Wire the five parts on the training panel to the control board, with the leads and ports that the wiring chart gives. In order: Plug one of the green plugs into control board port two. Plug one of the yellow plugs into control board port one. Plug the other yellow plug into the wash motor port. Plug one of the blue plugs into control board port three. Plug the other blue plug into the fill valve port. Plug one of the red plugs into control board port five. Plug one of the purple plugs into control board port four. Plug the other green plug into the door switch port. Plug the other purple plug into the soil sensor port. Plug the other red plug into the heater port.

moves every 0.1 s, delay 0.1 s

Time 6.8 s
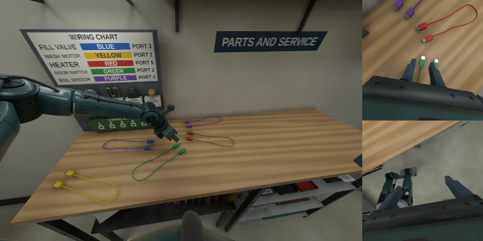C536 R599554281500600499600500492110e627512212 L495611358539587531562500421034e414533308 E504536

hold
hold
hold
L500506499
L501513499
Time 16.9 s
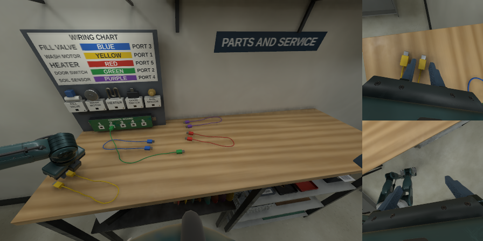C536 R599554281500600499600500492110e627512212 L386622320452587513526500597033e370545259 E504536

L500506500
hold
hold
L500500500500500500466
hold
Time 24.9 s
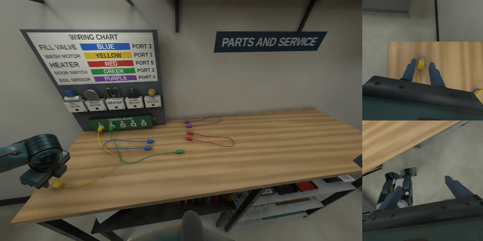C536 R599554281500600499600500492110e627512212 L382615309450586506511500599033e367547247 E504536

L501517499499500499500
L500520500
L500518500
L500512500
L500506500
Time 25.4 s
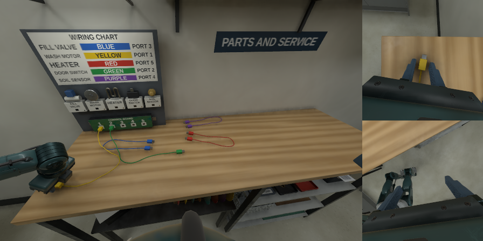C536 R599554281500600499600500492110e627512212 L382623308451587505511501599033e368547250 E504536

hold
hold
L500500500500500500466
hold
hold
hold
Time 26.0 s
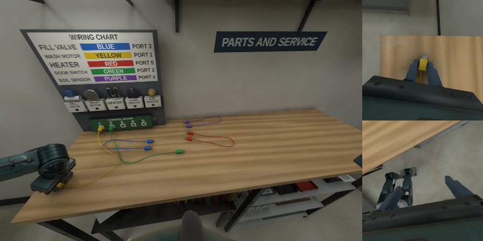C536 R599554281500600499600500492110e627512212 L382624308451587505511501599017e368547250 E504536

hold
hold
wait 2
L501493501
L501485504500503500500
L502477514500511500500
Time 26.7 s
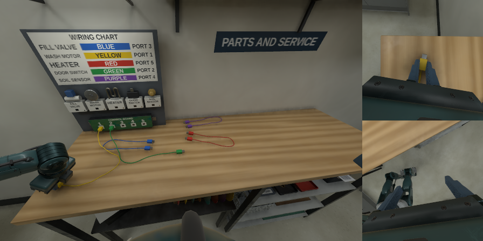C536 R599554281500600499600500492110e627512212 L382621309451587506513501599016e368547249 E504536

L505472526500520500500
L508470540500528500500
L510470549500532500500
L511470553500532500500
Re500500499 L512471554501532500500e504491518
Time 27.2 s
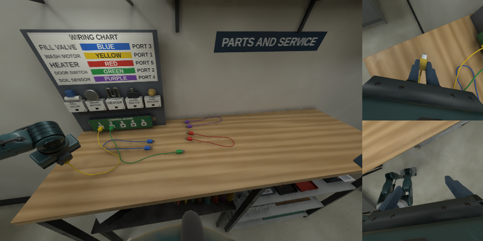C536 R599554281500600499600500492110e627512212 L387605331460587529560501580016e368546253 E504536

L512470554501532500500
L511469553501532500500
L512471552500532500500
L512472551500531500500
L511476548501527500500
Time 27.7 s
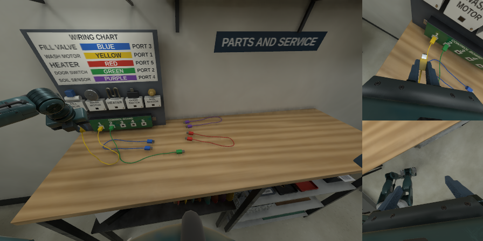C536 R599554281500600499600500492110e627512212 L393589360484587547595500532016e372540266 E504536

L507481542501521500500e513488527
L503489531500512501500
L500496519
L499500508
L499500502501500500500
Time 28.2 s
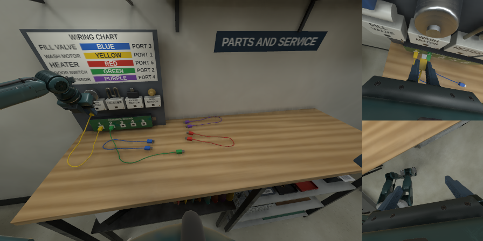C536 R599554281500600499600500492110e627512212 L395583375493587549599500513016e378536276 E504536

hold
hold
hold
hold
hold
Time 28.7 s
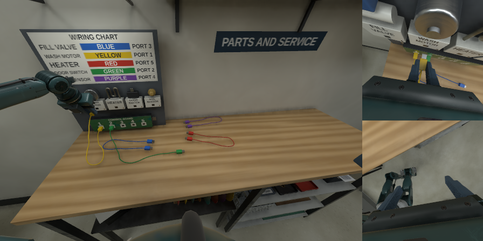C536 R599554281500600499600500492110e627512212 L395583375494586550599500513016e378536276 E504536

L499501504499500500500
L498501509
L498500512499501500500
L498500513
L499500512
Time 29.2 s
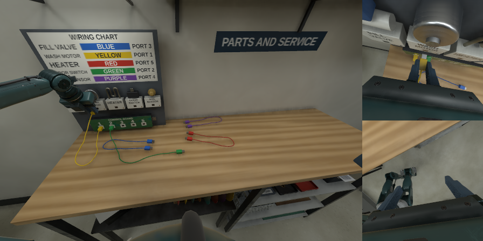C536 R599554281500600499600500492110e627512212 L394583380494587549599500512016e380536280 E504536

L499500511
L499500511
L498500512
L498500512
L498500513
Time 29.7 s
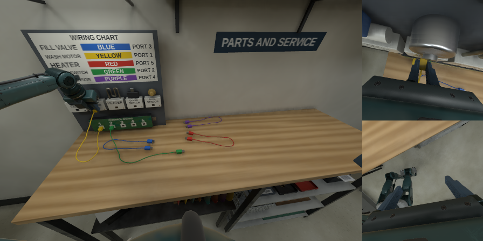C536 R599554281500600500600500492110e627512213 L394583384494588547599500512016e383535285 E504536

hold
hold
L499500506
L500500502
L500500500
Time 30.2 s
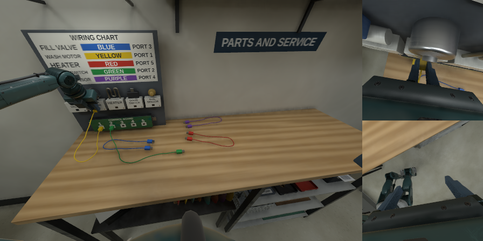C536 R599554281500600500600500492110e627512212 L394583384494588548599500512016e383536284 E504536

L501500498
hold
hold
hold
hold
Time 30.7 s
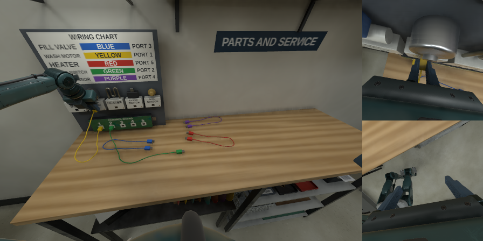C536 R599554281500600499600500492110e627512212 L394583383494587549599500512016e382536283 E504536

hold
L501500498499500500517
hold
L500500498500500500500
hold
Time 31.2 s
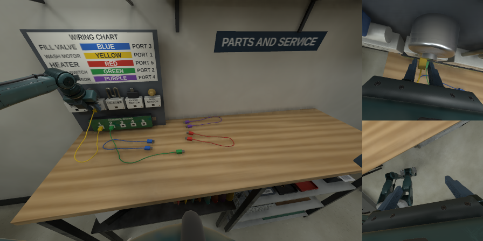C536 R599554281500600499600500492110e627512212 L394583383494587549599500512033e382536283 E504536

hold
L500499501
L500498501
L501494500
L501489498
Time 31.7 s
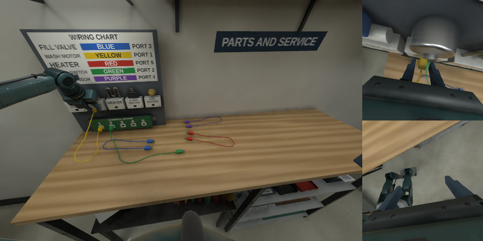C536 R599554281500600499600500492110e627512212 L394582383494587549599500512033e382535283 E504536

L508477495500501500500
L518466493500503500500e501486498
L532466488500510500500e499486494
L545474480500519500500e496492492
L551486472500527500500e492498487
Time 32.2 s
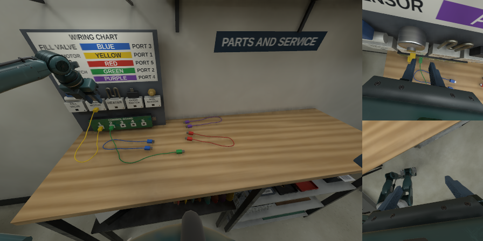C536 R599554281500600499600500492110e627512212 L407568377501587549600501496033e381530280 E504536

L552495466500532499500
L553499463499534499500
L554501462499535499500
L553505464500536499500
L552510468500537499500
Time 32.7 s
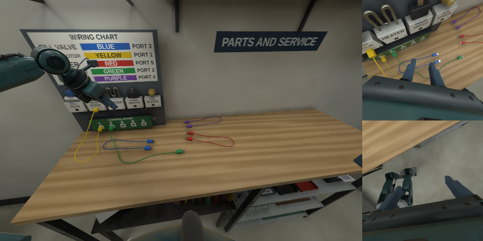C536 R599554281500600499600500492110e627512212 L436567357531587539578500438033e378533275 E504536

L548520477500537499500e506502511
L543532488500537499500
L533542502499533500500
L522550515499527500500
L514553522500523499500
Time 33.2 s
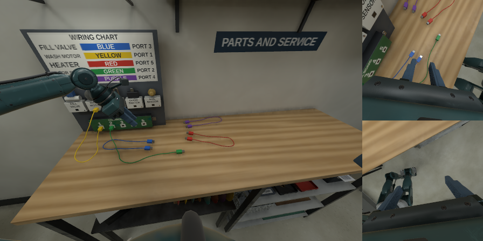C536 R599554281500600499600500492110e627512212 L456585354548587512526499403033e385538287 E504536

L509553526501520499500e527520531
L506550525501517500500
L505546522501514500500
L503536515500509500500
L501524508501504501500
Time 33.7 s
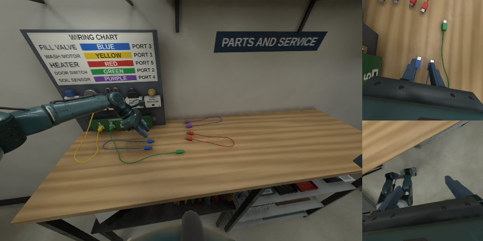C536 R599554281500600499600500492110e627512212 L460611365551586497497499400033e400550301 E504536

L500512502
hold
L499501500500500500500
hold
hold
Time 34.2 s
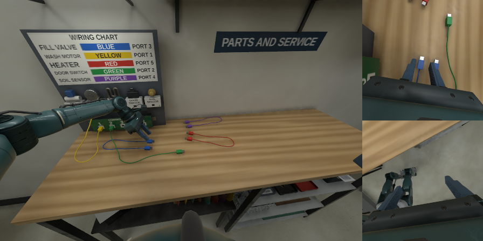C536 R599554281500600499600500492110e627512212 L460614366550587497495500400033e401552302 E504536

L500504500
L500510501
L500517501
L500520500
L500517500
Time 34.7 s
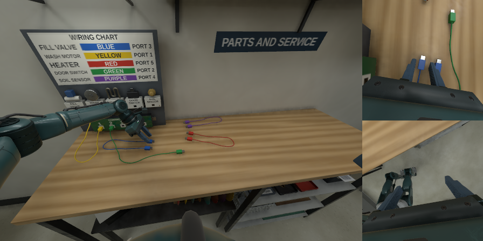C536 R599554281500600499600500492110e627512212 L460620366550587497495500400033e402555302 E504536

L500511500e502502501
L500506500
hold
hold
L500500500500500500466
hold
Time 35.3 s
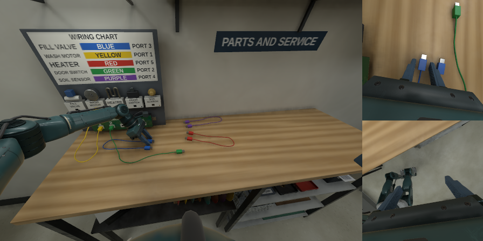C536 R599554281500600499600500492110e627512212 L460623366550587497495500400033e403555302 E504536

hold
hold
hold
hold
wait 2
L499493500
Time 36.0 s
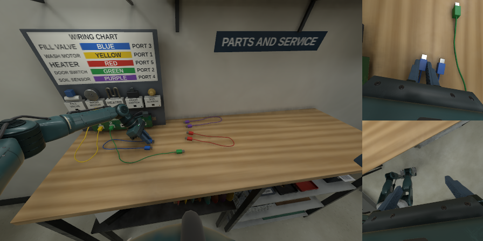C536 R599554281500600499600500492110e627512212 L460623366550587497495500400016e403555302 E504536

L498484500500498500500
L494470502501490500500
L490459503500481500500
L483459504500472500500e475474482
L478466505500467500500e476475479
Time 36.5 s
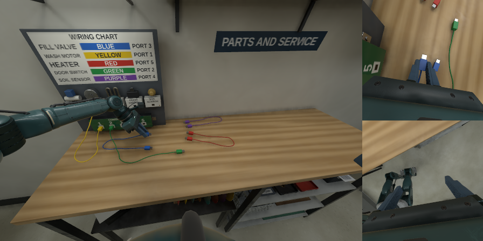C536 R599554281500600499600500492110e627512212 L455607368548587511522500403016e394547296 E504536

L473479506500465500500
L471492505500464500500
L470499505500464500500
L469500504500464500500
L468500504500464500500e492491489
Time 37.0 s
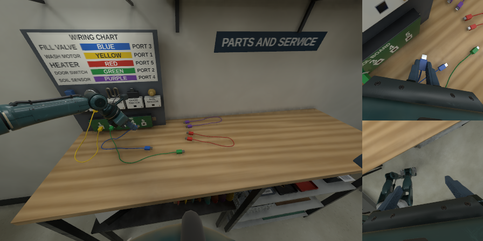C536 R599554281500600499600500492110e627512212 L440602370530587540578501438016e384540286 E504536

L468501503500464500500
L468506503500464500500
L468515503500464500500
L472526506500468500500
L478531511500475499500
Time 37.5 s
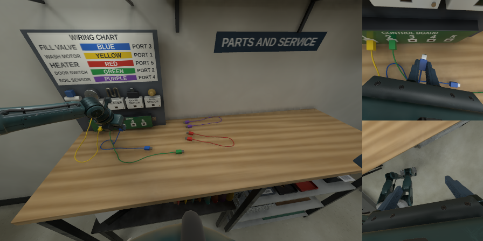C536 R599554281500600499600500492110e627512212 L423608373500587550600501498016e383540285 E504536

L486522514500485499500e511505514
L493508514501494500500
L498501509
hold
hold
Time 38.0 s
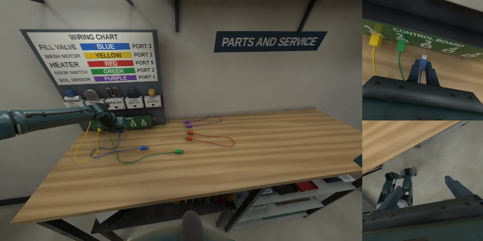C536 R599554281500600499600500492110e627512212 L419614378493586550599500512016e387542290 E504536

hold
hold
L500499504499500500500
L499499509
L499500512499499499500
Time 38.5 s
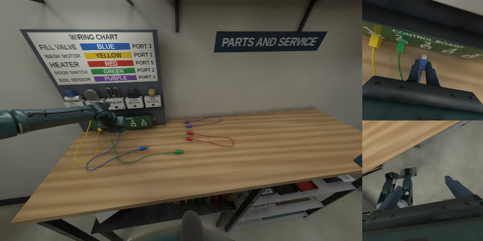C536 R599554281500600499600500492110e627512212 L418614380493587549599500512016e388542291 E504536

L499500512
L498500512
L498500511
L499500511
L499499513
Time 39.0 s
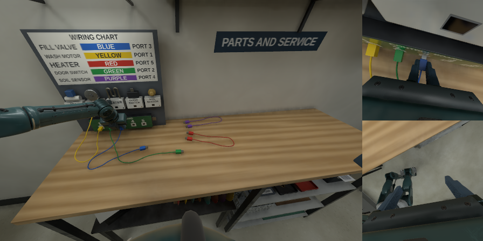C536 R599554281500600500600500492110e627512213 L418614386494588548599500513016e392543295 E504536

L499499513
L498500515
L498500515
L499500511
L499500506
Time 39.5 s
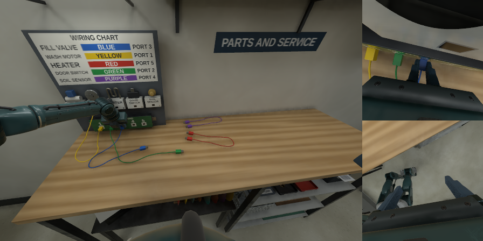C536 R599554281500600500600500492110e627512213 L417614388494588546599500513016e393543297 E504536

L500499502
L501499499
L501499498
hold
hold
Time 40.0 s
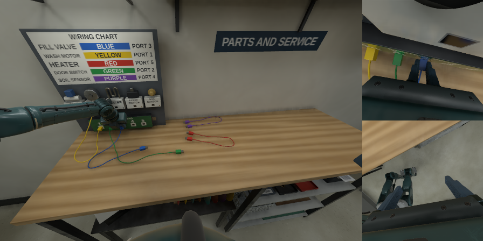C536 R599554281500600499600500492110e627512212 L417614387494587549599500513016e392543295 E504536

L501499498500501500517
hold
hold
hold
hold
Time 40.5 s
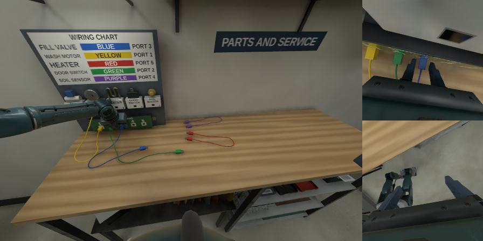C536 R599554281500600499600500492110e627512212 L418614386494587549599500512033e392543295 E504536

L500499501
L500497501e502495502
L501492499
L502484496
L505470492500501500500
L512458488500504500500
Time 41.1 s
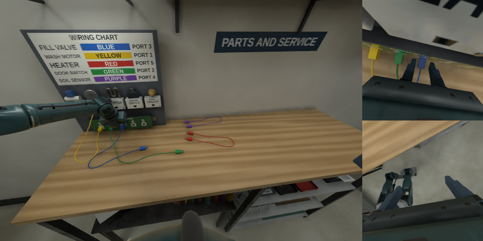C536 R599554281500600499600500492110e627512212 L418609385494587549599500512033e390539293 E504536

L523461481499515500500
L532472475499526500500
L535486472500533500500e488496485
L536497471500536500500e489500486
L536501471500538499500e492503490
